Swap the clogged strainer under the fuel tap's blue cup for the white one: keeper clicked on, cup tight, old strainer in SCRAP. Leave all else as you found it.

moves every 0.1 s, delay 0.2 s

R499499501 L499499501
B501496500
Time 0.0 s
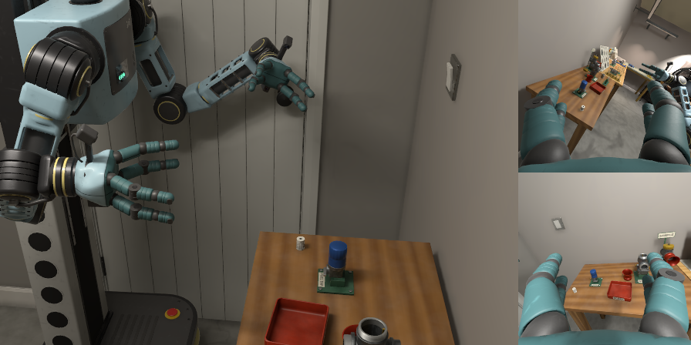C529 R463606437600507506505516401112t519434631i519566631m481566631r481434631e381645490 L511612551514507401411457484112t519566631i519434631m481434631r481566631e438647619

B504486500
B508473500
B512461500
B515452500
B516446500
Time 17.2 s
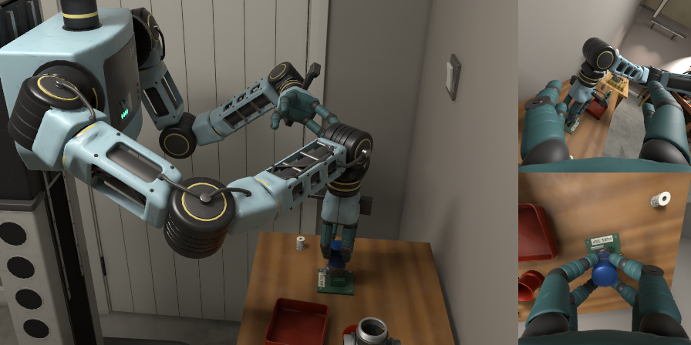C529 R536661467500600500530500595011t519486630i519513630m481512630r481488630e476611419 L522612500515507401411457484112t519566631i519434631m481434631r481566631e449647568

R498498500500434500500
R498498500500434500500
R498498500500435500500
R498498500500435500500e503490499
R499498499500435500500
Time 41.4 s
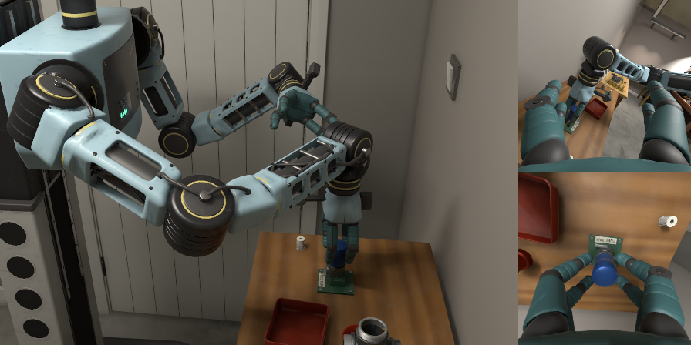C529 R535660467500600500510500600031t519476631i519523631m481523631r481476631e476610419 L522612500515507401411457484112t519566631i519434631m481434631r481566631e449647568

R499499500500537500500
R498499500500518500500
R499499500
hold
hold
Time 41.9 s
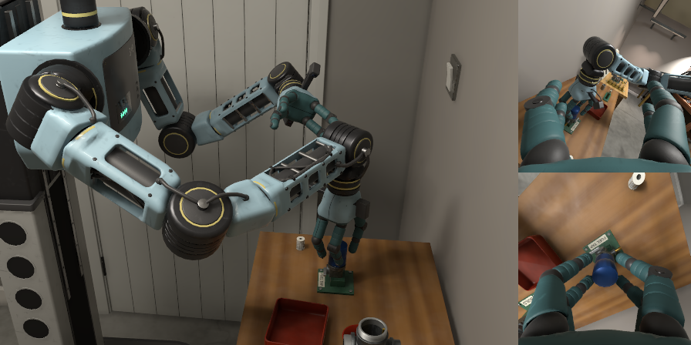C529 R535660467500600500565500576031t519476631i519523631m481523631r481476631e475613420 L522612500515507401411457484112t519566631i519434631m481434631r481566631e449647568

R499499500500499500500t500510500i500490501m500490501r500511501
R499499500500497500500t500503499i500496499m500496499r500504499
R499499500500493500500t500504500i500497500m500497500r500503500
R499500500500489500500t500505500i500495500m500495500r500505500
R499500500500483500500t500504500i500497500m500496500r500504500
R499499500500475500500t500505500i500496500
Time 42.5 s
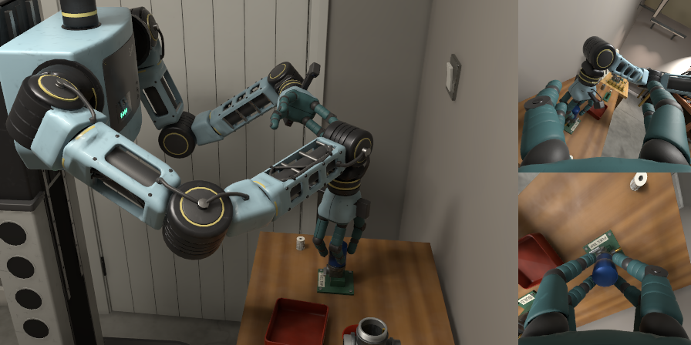C529 R535660467500600500561500580021t519481631i519518630m481519631r481481631e475613420 L522612500515507401411457484112t519566631i519434631m481434631r481566631e449647568

R499499500500463500500t500501499i500499499
R499499500500452500500t500504499i500494498m500494498r500506498e503490496
R499499500500445500500t500506498i500491497m500491497r500509497
R499499501500443500500t500506498i500491497m500490496r500510496
R499499500500443500500t500506497i500491496m500490496r500510496
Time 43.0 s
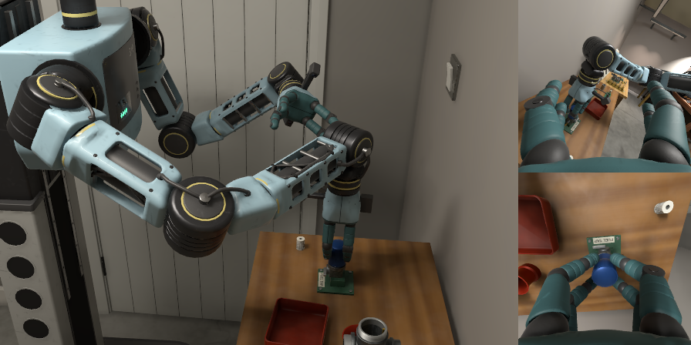C529 R535660467499600500520500598013t519486631i519515630m481515631r481485631e476611419 L522612500515507401411457484112t519566631i519434631m481434631r481566631e449647568

R499499500501443500500t500506497i500491496m500490496
R499499500501443500500
R499499500500442500500
R499498500500442500500
R498497500500442500500
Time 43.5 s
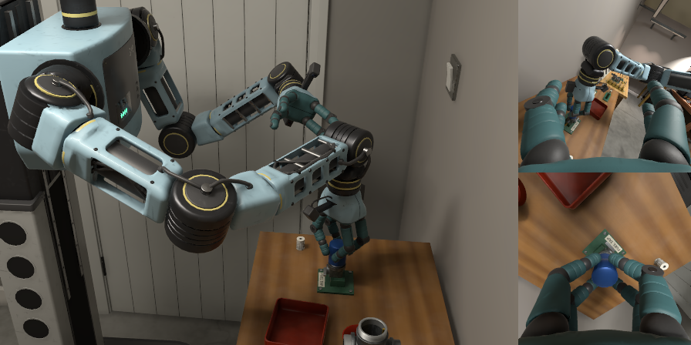C529 R535660467499600500429499571009t519488630i519513630m481513630r481487630e477608418 L522612500515507401411457484112t519566631i519434631m481434631r481566631e449647568

R499497500500443500500
R499497500501443500500
R499497500501443500500e502491498
R499497500501446499500
R499498500500462499500
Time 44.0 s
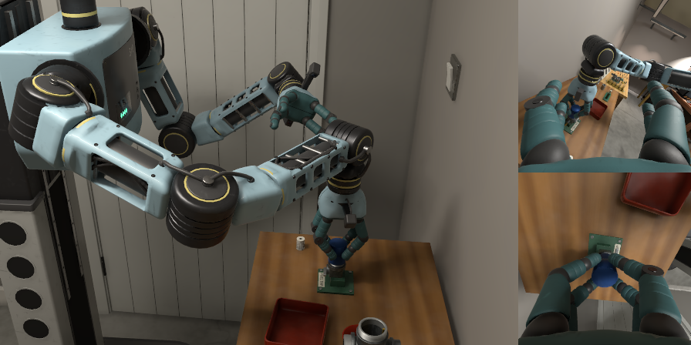C529 R535660467499600500400499496009t519488630i519513630m481513630r481487630e477605417 L522612500515507401411457484112t519566631i519434631m481434631r481566631e449647568

hold
hold
hold
hold
R499489501 L501504496505500500500t500488500i500512500m500512500r500488500
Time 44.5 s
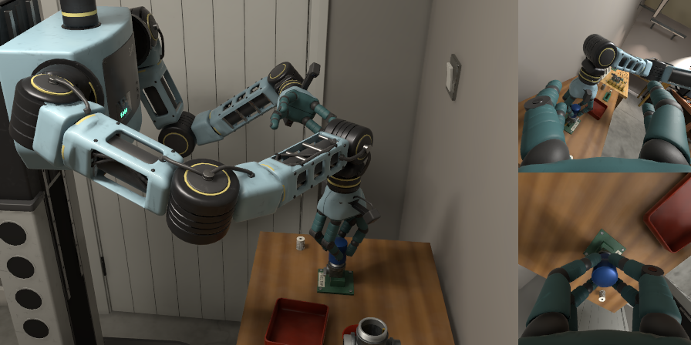C529 R535659467500600500415500447009t519488630i519513630m481513630r481487630e478603416 L522612500515507401411457484112t519566631i519434631m481434631r481566631e449647568

R499478500500501500500 L502510491510499499500
R501469498500505500500 L504516486516499499500t500489500i500511500m500511500r500489500
R503468494500512500500 L505520482519499499500t500489499i500510499m500510499r500490499
R508476488500526500500 L507522480522499499500t500489500i500511500m500511500r500489500
R512489482500539501500 L507523480523499499500t500489500i500511500m500511500r500489500
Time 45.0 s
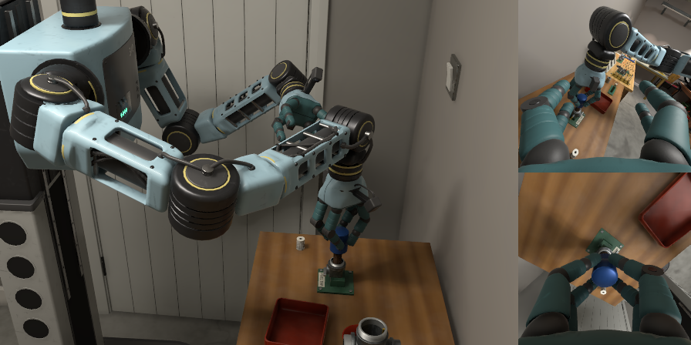C529 R536651466500600500413500451009t519488630i519513630m481513630r481487630e478600416 L523617496515520403411460477092t519554631i519445631m481445631r481555631e452646569

R516502478500548501500 L507523480523498499500t500488500i500512500m500512500r500488500
R517511477500551500500 L506523479522498499500t500488500i500512500m500512500r500488500
R517516477499552500500 L506523479522499499500t500488500i500511500m500511500r500489500
R517520476499552500500e501504505 L506522479523499498500t500488500i500512500m500512500r500488500
R517521476499553500500 L506523479523499498500t500488500i500512500m500512500r500488500
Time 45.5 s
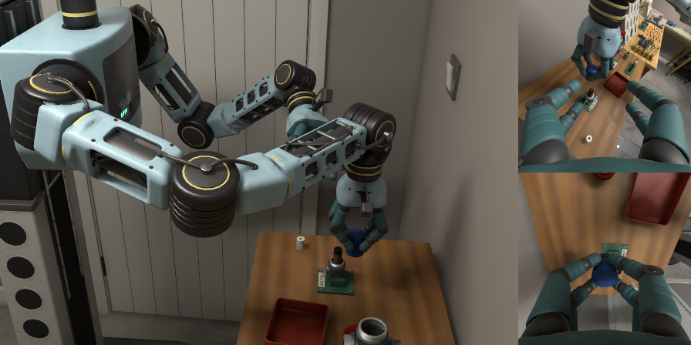C529 R542650458499600501401499514009t519488630i519513630m481513630r481487630e478599416 L527628486518552417411472464058t519536631i519461631m481461631r481539631e462641568

R517521476499553499500 L507523479523498498500t500495500i500512500m500512500r500488500
R516520478499551499500 L507523479522498499500t500495500i500505500m500505500r500495500
R515519479499547499500 L506523479522498499500t500497500i500506500m500506500r500494500
R513522481499541499500 L505525481521499499500t500493499i500508498m500508498r500492498
R511526485499534499500 L505527483519499498500t500499500i500503500m500503500r500497500
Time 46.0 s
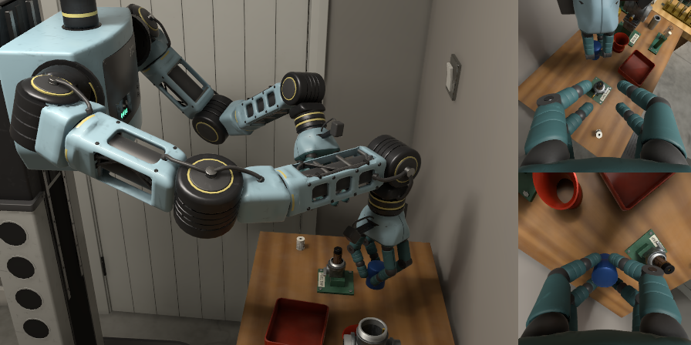C529 R550659448499600500437499578009t519488630i519513630m481513630r481487630e479602419 L531639478520576438412487455033t519524631i519475631m481475631r481525631e473634560

R507527490500523499500 L503526489513499499500i500501500m500501500r500499500
R503525496500513499500 L501522494507499499500t500502500
R500519500 L499514498
R499513501 L499508500501500500500
R498506501
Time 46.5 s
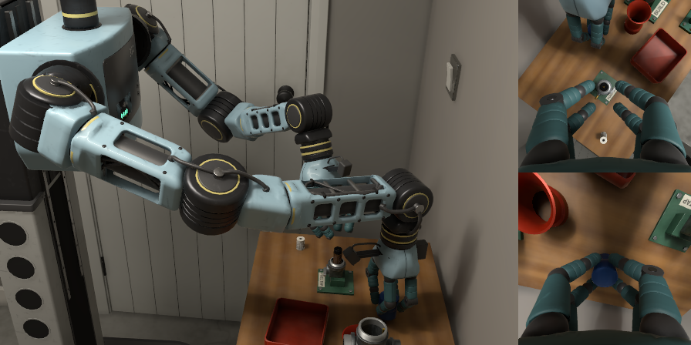C529 R555671441499600501481499598009t519488630i519513630m481513630r481487630e481605425 L533652471522589460412500452026t519522631i519479631m481479631r481521631e477628551

hold
hold
hold
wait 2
L499499502
hold
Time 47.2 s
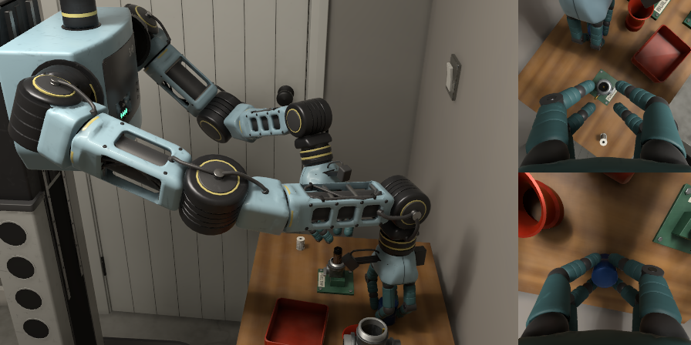C529 R555674441500600500482500598009t519488630i519513629m481513630r481487630e480606427 L533653471522589460412500452027t519522631i519479631m481479631r481521631e477628551

Rt499505499i501491497m501491496r501510496
L499499501
hold
hold
R498501501t500504498i501494497m501493497r501507497 L499505501
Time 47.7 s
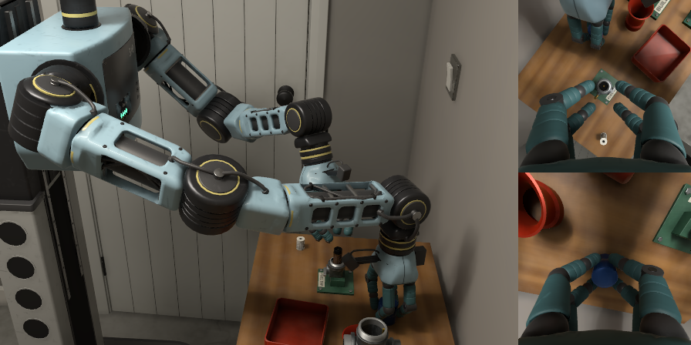C529 R555674441500600500482500598009t519488630i519513630m481513630r481487630e480606427 L533653471522589460412500452027t519522631i519479631m481479631r481521631e477629551

Rt500501499i500498499m500498499r500502499 L499511501
Rt500499500i500501500m500501500r500499500 L500516501
R499499500t500497500i500503500m500503500r500497500 L500517501
R499490500t500495500i500505500m500505500r500495500 L500516501500501499500
R499480500t500490501i500510501m500509501r500490501 L499514501
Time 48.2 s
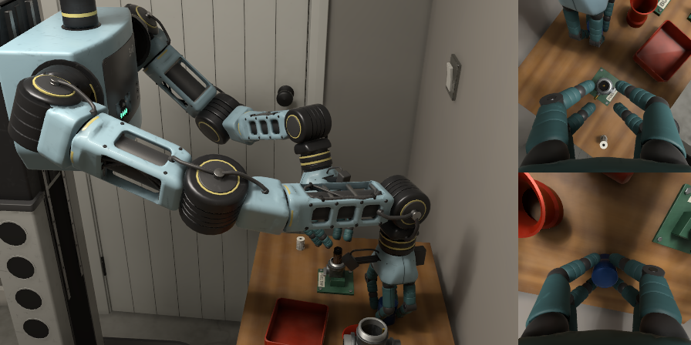C529 R555674442500600500482500598011t519487630i519514630m481514630r481486630e481606427 L533656471522589460412500452027t519522631i519479631m481479631r481521631e476629551

R498475501t500489501i500511501m500510501r500489501 L499508501
R498477501t500493501i500506501m500505501r500493501
R498485501t500498500r500498500
hold
Rr500501500
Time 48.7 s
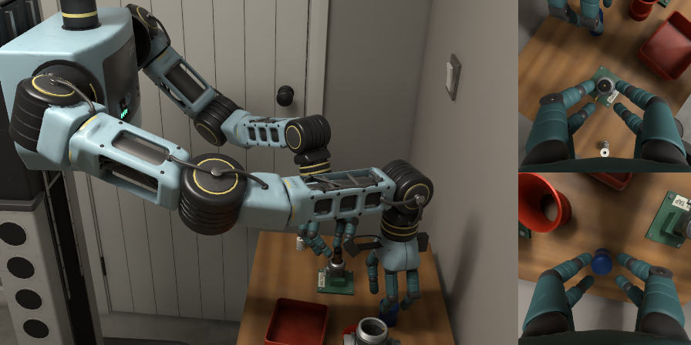C529 R555666441500600500482500598033t519475631i519524631m481524631r481476631e480604424 L533662472522589460412501453027t519522631i519479631m481479631r481521631e474631552

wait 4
R498499501
hold
hold
R498499501
hold
hold
Rm500499500r500501500 Lt500496500i500505500m500505500r500495500
Rt500504499i500495499m500494499r500506499
Rt499500500i500500501m500499500r500501500 Lt500496500i500505500m500505500r500495500
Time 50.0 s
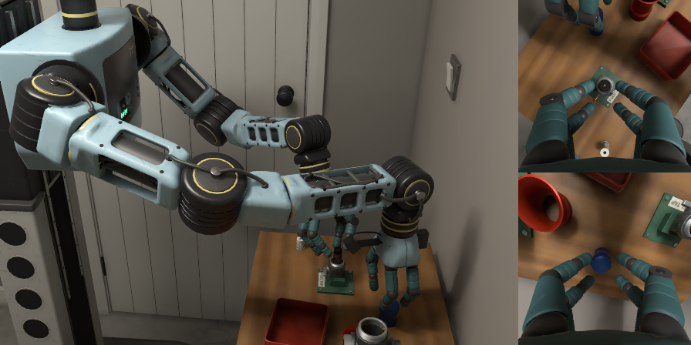C529 R555665442500600500481500598032t519476631i519524631m481523631r481477631e480603423 L533662472522589460412501453027t519522631i519479631m481479631r481521631e474631552

Rt500504499i500494499m500494499r500506499 Lt500496500i500505500m500505500r500495500
Rt500499501i500501501m500502501r500498501 Lt500496500i500505500m500505500r500495500
Lt500496500i500505500m500505500r500495500
Lt500496500i500503500m500505500r500495500
Rm500502500r500498500 Lt500501500i500500499m500505500r500495500
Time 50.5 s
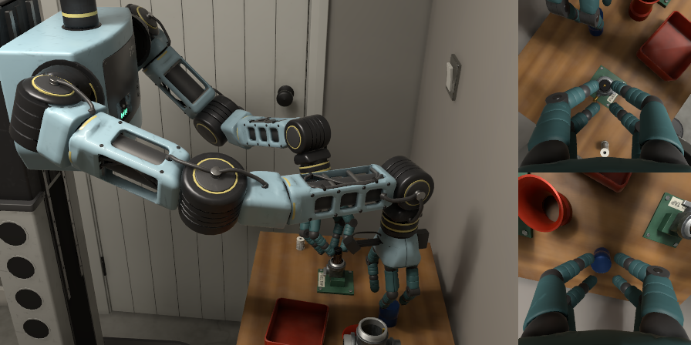C529 R555665442500600500481500598027t519478631i519521631m481520631r481480631e480603423 L533662472522589460412501453013t519515631i519486631m481486631r481514631e474631552

Lt500501500i500500499m500505500r500495500
Lm500505500r500495500
hold
Lt500488495i500518492m500516491r500484491
Lt500478489i500533481m500530479r500470479
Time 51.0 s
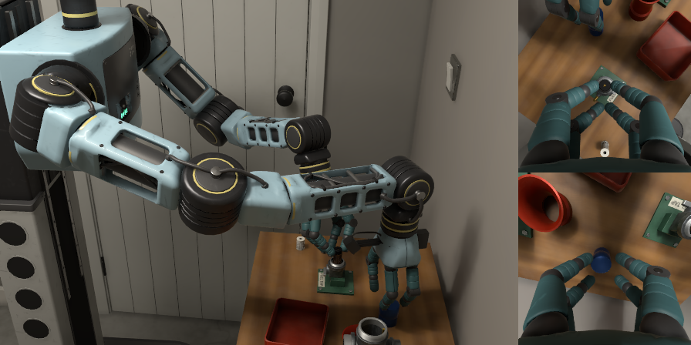C529 R555665442500600500481500598029t519477631i519522631m481522631r481478631e480603423 L533662472522589460412501453014t519515631i519485631m481493631r481507631e474631552

Lt500471482i500541469m500538466r500462466
Lt500473484i500540470m500537468r500463468
L499494501
L499488501
L499482501
R497497502 L500479503
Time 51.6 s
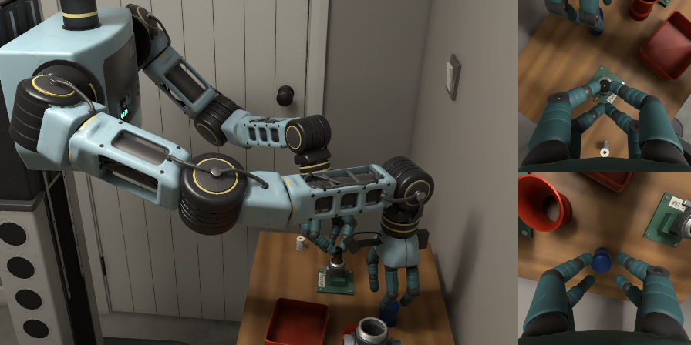C529 R555665442500600500481500598029t519477631i519522631m481522631r481478631e480603423 L533661471522589461412501453008t519512629i519488630m481495630r481505630e475631552

R494492508500500497500 L510478509
R490485515501500492500e489502476 L521478517
R483476524502500487500 L534486528
R477469531504500484500 L543496535
R474465536504500482500 L549503540
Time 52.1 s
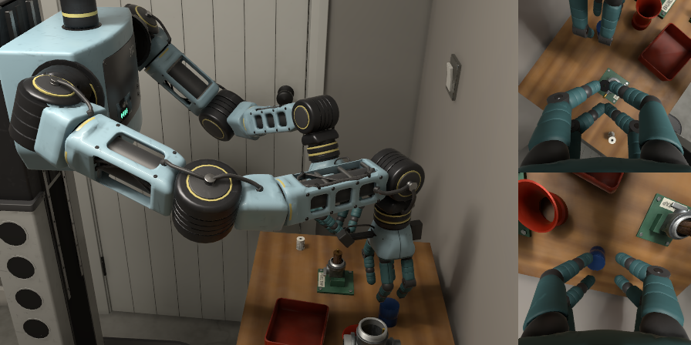C529 R553662445506600501482501598029t519477631i519522631m481522631r481478631e478604419 L538652475522589460412501453008t519512629i519488630m481495630r481505630e478628552

R474466537504500481500 L550505541
R475474537504500481500 L548505539
R477485535504500482500 L543504536
R480503529504500485500 L534503528i500540469
R485519522503499489500 L523502520500499499500
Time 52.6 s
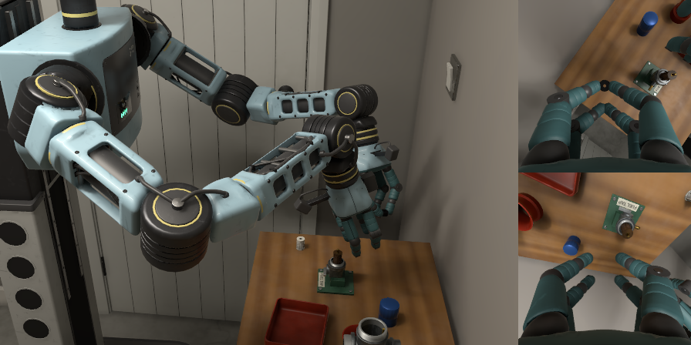C529 R543648461535594506482501598029t519477631i519522631m481523631r481478631e470605405 L560653492521589460412500453008t519512629i519488630m481495630r481505630e484620556

R491528512502499494500 L512501511
R496529505
R498524502 L500500502
R499518501 L499500501
R499510500
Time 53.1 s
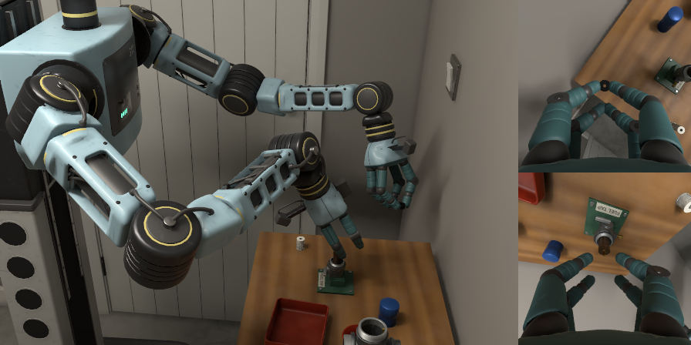C529 R539657468547588509481500598029t519477631i519523631m481523631r481478631e465611403 L568654499522589460412500453008t519512629i519488630m481495630r481505630e488614555

hold
hold
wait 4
R500499500
hold
hold
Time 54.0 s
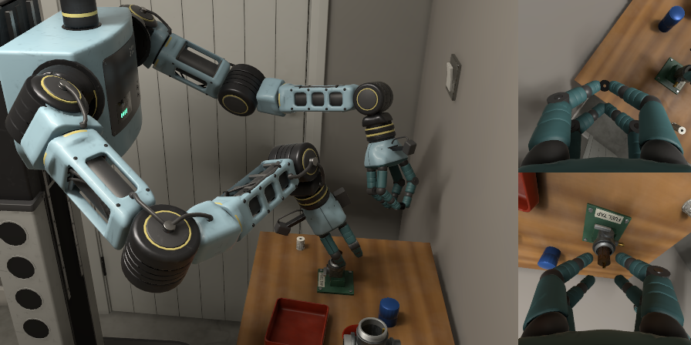C529 R539661468547588509481500598029t519477631i519523631m481523631r481478631e464613404 L568654499522589460412500452008t519512629i519488630m481495630r481505630e488614555

hold
Rt500507500i500493500m500494500r500506500
Rt500504499i500497499m500497499r500503499
Rt500508498i500488497m500489497r500511497
Rt500506500i500494500m500495500r500505500
Rt500504501r500503501 Lt500475486i500541468
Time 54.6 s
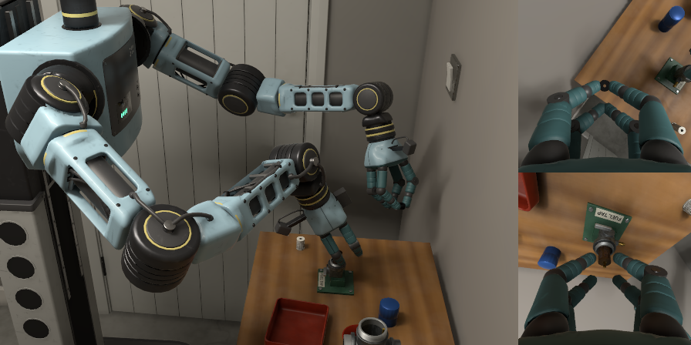C529 R539661468547588509481500598021t519481631i519519631m481519631r481481631e464613404 L568654499522589460412500452008t519512629i519488630m481495630r481505630e488614555

Rt500500501i500503501m500498502r500502502
Rt500498500m500497501r500503501
Rt500506498i500491497m500494498r500507498
Rt500513495i500480492m500484492r500516492
Rt500519492i500472487m500477487r500523487
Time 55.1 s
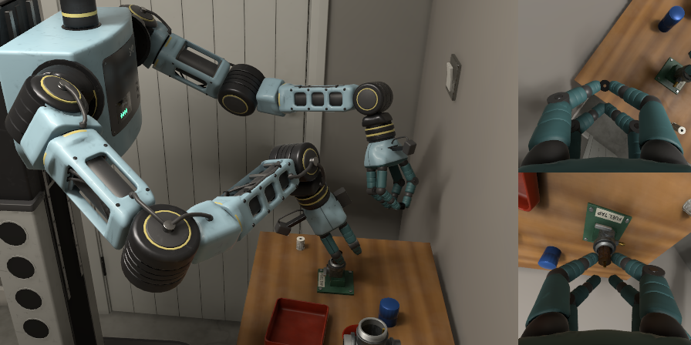C529 R539661468547588509481500598017t519484631i519517631m481513631r481487631e464613404 L568654499522589460412500452008t519512629i519488630m481495630r481505630e488614555

R499498501m500481489r500518489
R499492501m500484491
R499485501t500517492
R499479501r500515492
R498475501
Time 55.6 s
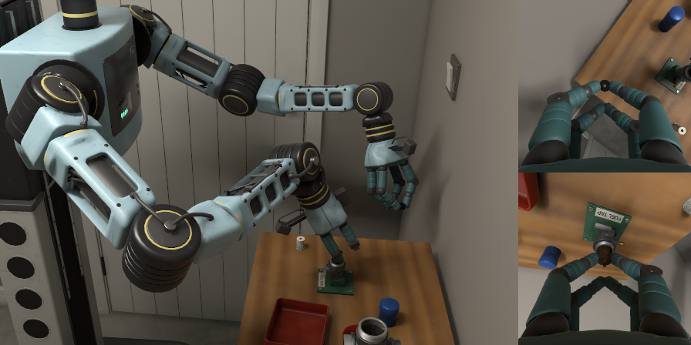C529 R539660468546588509481500598010t519487631i519513631m481505628r481495627e464613404 L569655499522589460412500452008t519512629i519488630m481495630r481505630e488614555

R497469499500501500500
R495463495500502500500
R487473482500505500500
R478493467500508501500
R474512457500511500500e470494471
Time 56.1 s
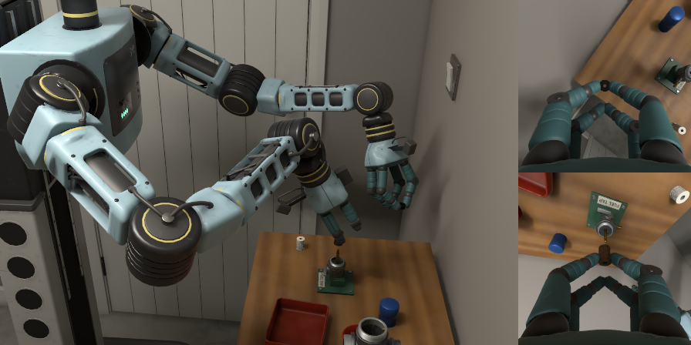C529 R538647466547588509483500599010t519487630i519514631m481505627r481495628e465609402 L569654499522589460412500452008t519512629i519488630m481495630r481505630e488614555

R473522454499512500500
R472526454499512500500
R472526456500512501500
R474524459500511501500
R477521464500510501500
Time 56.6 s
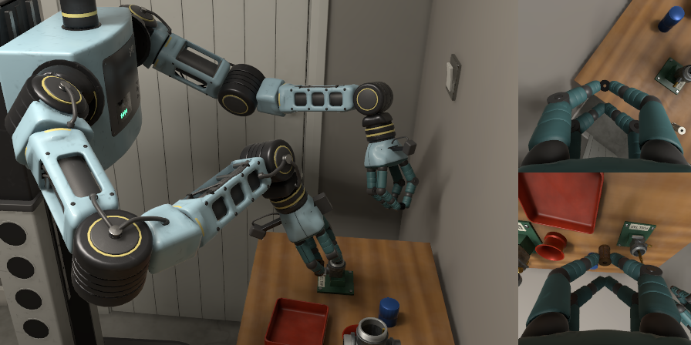C529 R527654447548588500500500600010t519487630i519514631m481505627r481495628e452606390 L568654499522589460412500452008t519512629i519488630m481495630r481505630e488614555

R483517472499507500500
R488512481499505500500
R493506490t500516493i500474486
hold
hold
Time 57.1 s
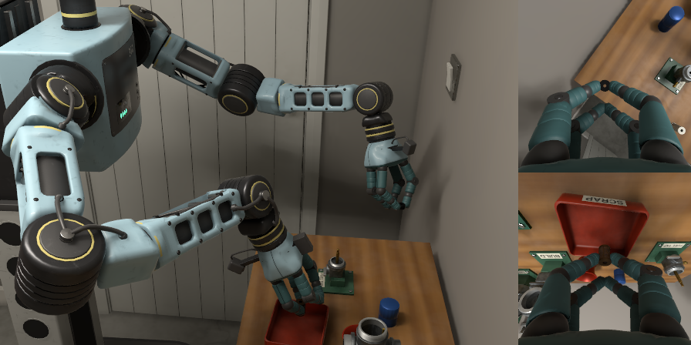C529 R519662433548588494512500599010t519487630i519514631m481505627r481495628e439603383 L568654499522589460412500452008t519512629i519488630m481495630r481505630e488614555

hold
R500508501
R500516501
R500520501
R499519501
R499515501 Li500541467
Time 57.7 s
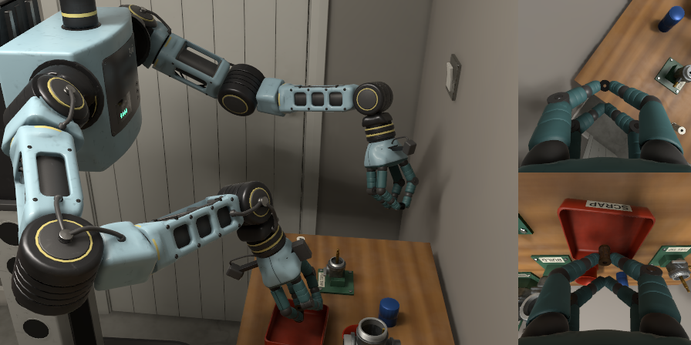C529 R518665432548588494512500599010t519487630i519513631m481505627r481495628e438603383 L568654499522589460412500452008t519512629i519488630m481495630r481505630e488614555

R499510501500501500500
R499505501
R499502501
hold
hold
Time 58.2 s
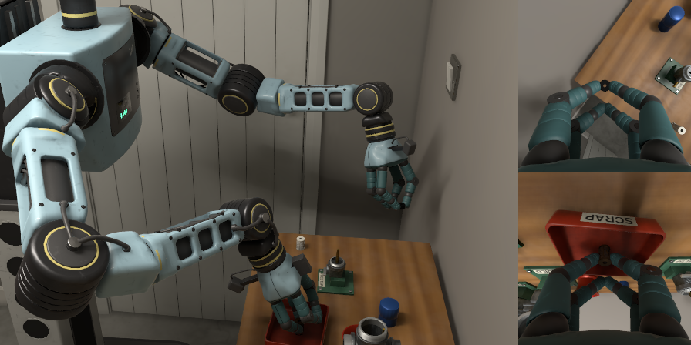C529 R519671432547588494513500599010t519487630i519513631m481505627r481495628e439606384 L568654499522589460412500452008t519512629i519488630m481495630r481505630e488614555

R500503500t500508497i500486494m500492496r500508496
Rt500501500i500501500m500501500r500501500
Rt500498500i500502500m500502500r500498500
R499499501t500496500i500504500m500504500r500496500
R500488502500499500500t500491500i500508500m500510501r500489501
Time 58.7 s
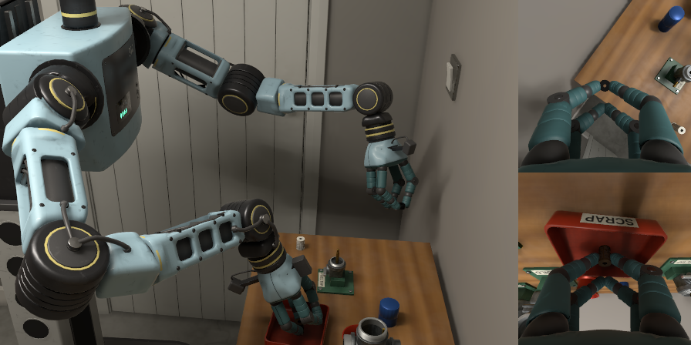C529 R519672432547588494513500599011t519487631i519514631m481506628r481494628e439606384 L568654499522589460412500452008t519512629i519488630m481495630r481505630e488614555

R500476507500498500500t500490500i500508500m500512502r500488502
R501470522500494500500t500494501i500505500m500511503r500489503
R502470539500490499500t500498500m500508502r500492502
R503477552500487499500
R504484558500485499500
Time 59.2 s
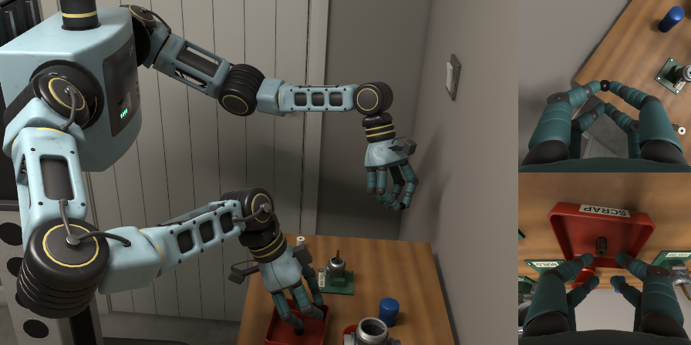C529 R519666435547588495511500599030t519477631i519523631m481517630r481483630e440605384 L568654499522589460412500452008t519512629i519488630m481495630r481505630e488614555

R504489560500484500500r500498500e533514524
R504492561500484500500e534513527
R504494561500484499500e533512530
R504496561501484499500m500501500
R504498562501484499500
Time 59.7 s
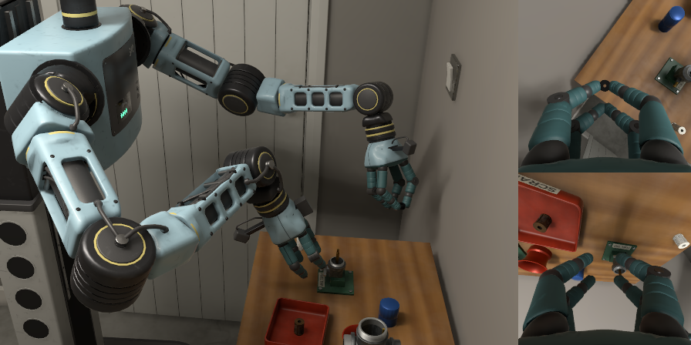C529 R521659460548588506488500599030t519477631i519523631m481522631r481478631e453611393 L569654499522589460412500452008t519512629i519488630m481495630r481505630e488613555

R504501560501484499500
R503506555500485499500
R503511547500487499500
R502514533500491500500 Lt500475487i500541466
R500515519501495500500
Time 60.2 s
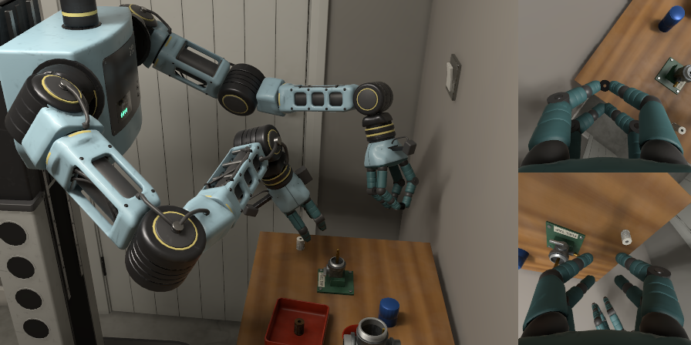C529 R523659488545587518464500593030t519477631i519523631m481522631r481478631e466616409 L569654499522589460412500452008t519512629i519488630m481495630r481505630e488613555

R499511507
hold
hold
R500500500
hold
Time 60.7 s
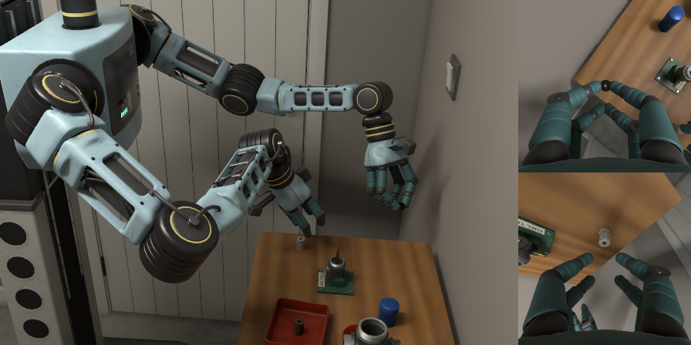C529 R524664497544587522456500590030t519477631i519523631m481523631r481478631e468619415 L568654499522589460412500452008t519513630i519489629m481495630r481505630e488613555

R499501500
R498509500
R498518500500499499500 Lt500473485i500539468
R498521500
R498519500
